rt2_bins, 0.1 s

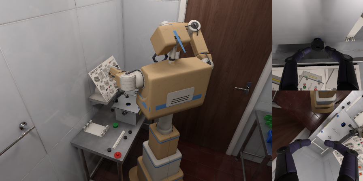R 351 -118 577, 0 0 -100, 9 100 0, 33, tips 0 -25 130, 0 24 130. L 479 253 209, 36 36 -86, -71 70 0, 37, tips 0 28 146, 0 -26 146. Base. Camera -800 577 1173, 77 -32 -55, -39 -92 0

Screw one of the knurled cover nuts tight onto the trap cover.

0 128 128 128 128 128 128 189 128 128 128 128 128 128 115 120 128 130 128 142 183 128 128 128 128 128 128 128 128 128
